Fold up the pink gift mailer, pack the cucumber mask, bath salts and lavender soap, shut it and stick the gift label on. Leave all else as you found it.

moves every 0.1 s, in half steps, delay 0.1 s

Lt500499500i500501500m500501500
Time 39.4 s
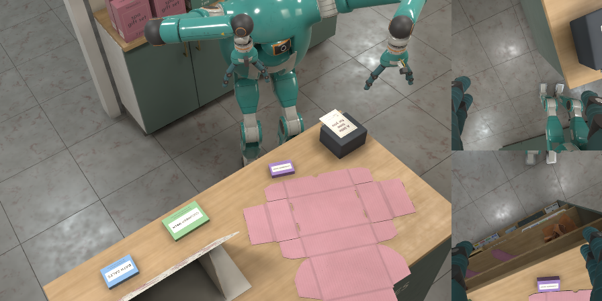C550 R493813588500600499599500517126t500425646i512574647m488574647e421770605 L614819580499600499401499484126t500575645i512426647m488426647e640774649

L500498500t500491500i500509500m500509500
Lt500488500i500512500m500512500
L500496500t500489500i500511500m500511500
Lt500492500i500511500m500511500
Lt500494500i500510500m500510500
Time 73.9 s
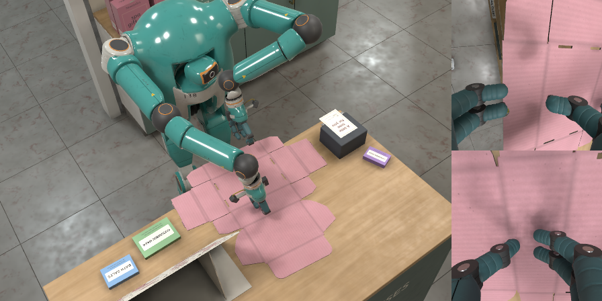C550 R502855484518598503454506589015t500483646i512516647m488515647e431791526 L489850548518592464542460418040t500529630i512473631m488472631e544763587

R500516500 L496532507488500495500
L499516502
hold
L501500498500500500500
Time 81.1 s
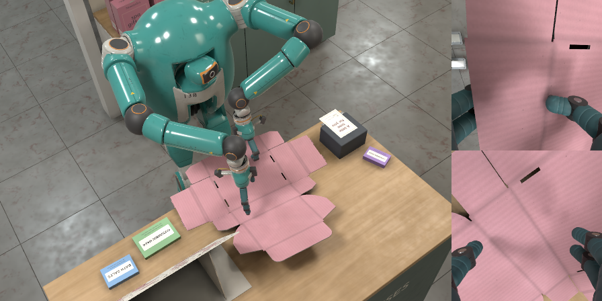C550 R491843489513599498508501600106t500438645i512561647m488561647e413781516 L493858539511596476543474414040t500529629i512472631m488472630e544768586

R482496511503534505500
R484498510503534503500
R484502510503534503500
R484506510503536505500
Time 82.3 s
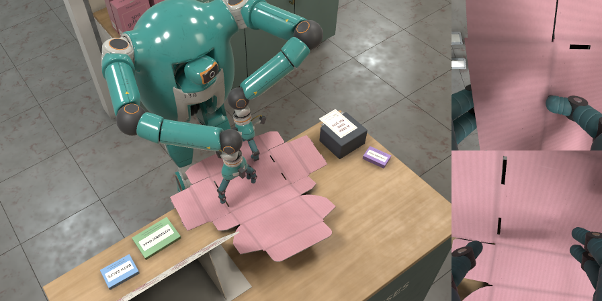C550 R483848498503600498577499564106t500438645i512561647m488561647e408780515 L493858539511597476543474414040t500529629i512472631m488472630e544768586

R496522516503532503500
R498528509503520503500
R500532502
R500530500
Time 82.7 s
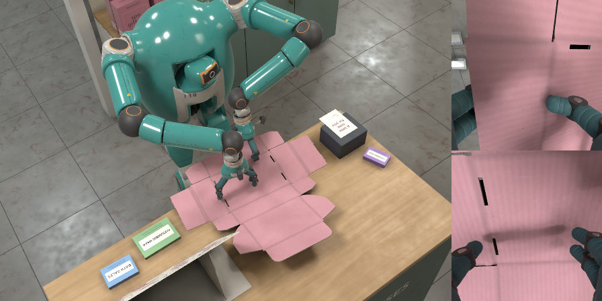C550 R482853501500600500589500546106t500438645i512561647m488561647e409782515 L493858539511597476543474414040t500529629i512472631m488472630e544768586

R500526500
R498528500e502508501
R498530500
R498528500499500502500t500501501 Lm500501500
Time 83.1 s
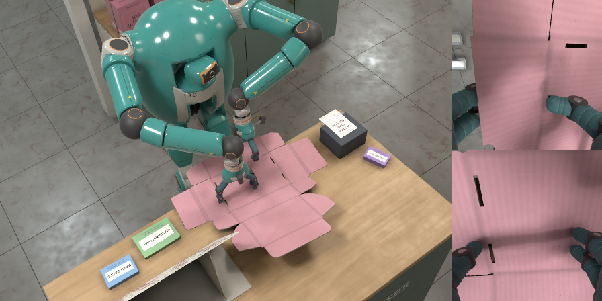C550 R482857501501600500589499546106t500438645i512561646m488561647e409784515 L493859539511597476543474414040t500529629i512472631m488472631e544768586

Li500501499
Lm500502499
hold
Rt500503501m500501500 L501490498i500502498
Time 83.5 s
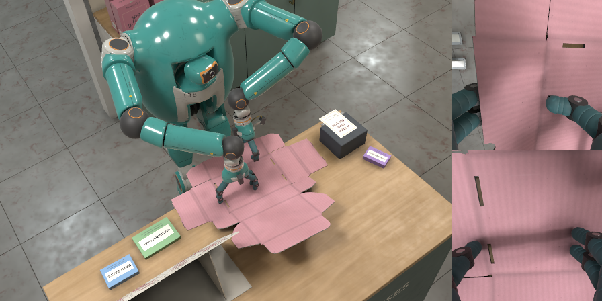C550 R482857501501600500589499546107t500437645i512561646m488560647e410784515 L493859539511596476543474414041t500529630i512471632m488471632e544769586

L506470490m500503498
L510450483
L516444473e501462512
Rt500503501 L517450463i500503497
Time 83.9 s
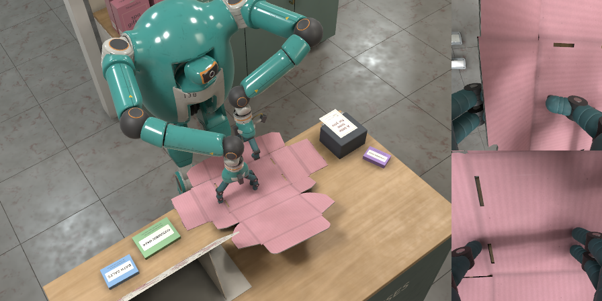C550 R482857501501600500589499545107t500437645i512561646m488561647e410784515 L494854538511596476543474414041t500529630i512471632m488471632e545766587

Rt500503501 L523470451i500504497m500504497
Rt500504501 L527488444
Ri500499501 L529508445m500504498
L528522448i500504499m500504498
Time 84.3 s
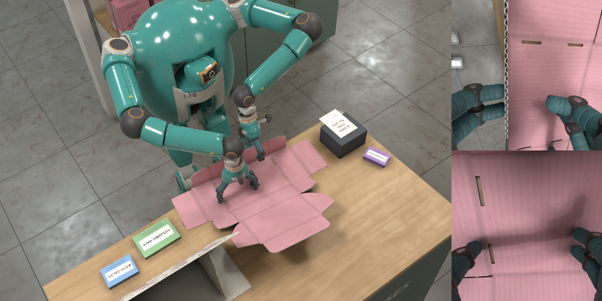C550 R482857501501600499589499545107t500437645i512561646m488561646e410784515 L498847529511597477543474414040t500529630i512471630m488471630e544763588

L521528460
L515528471i500503501
Rt500504501 L513526478i500502501m500503500
Ri500498501 L510524483
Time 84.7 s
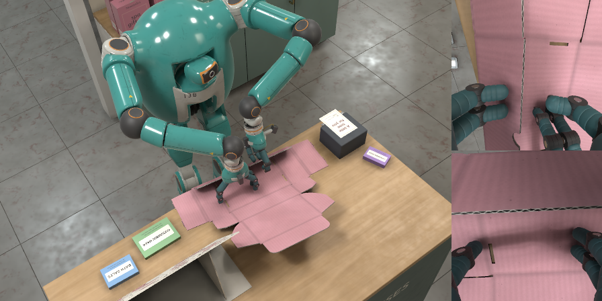C550 R482857501501600499589499545107t500438645i512562646m488561646e410784515 L502851521511597477543474414038t500529630i512474629m488473629e543767585

L509520485i500501502m500502501
L506514492m500502502
Rm500499501 L497494511i500501503m500502503e501484506
Ri500497501 L486472533500500498500m500501503
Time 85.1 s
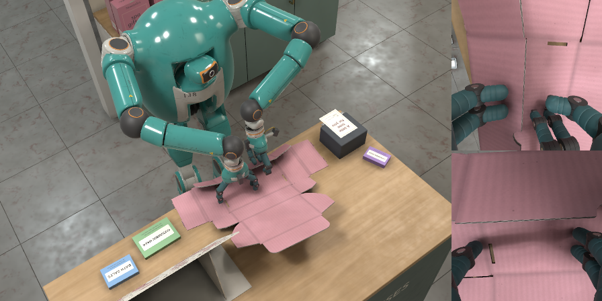C550 R482857501501600499589499545107t500438645i512562646m488561646e410784515 L503853520511597477543475413038t500529630i512473628m488473628e543769585

L482460550i500499503
L484458558i500499501
Rt500505501 L498452558500492500500i500499500m500499501
Ri500497501 L512446555500480502500i500499499m500499500
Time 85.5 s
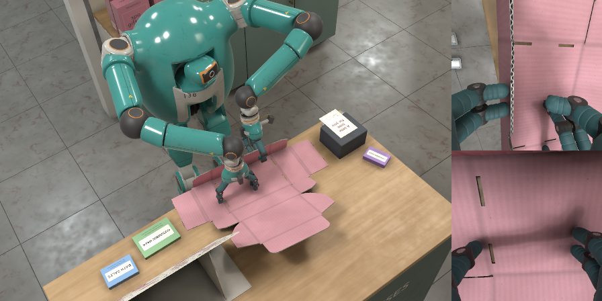C550 R482857501501600499589499545107t500438645i512562647m488561647e410784515 L499846528511597476543474413038t500529630i512473632m488474631e545761589

Rm500498500 L527460551503462503500e520464538
L539480548503444503500m500499499e517474533
Ri500496501 L544492545503436503500e518486531
L545494540503434503500e518490531
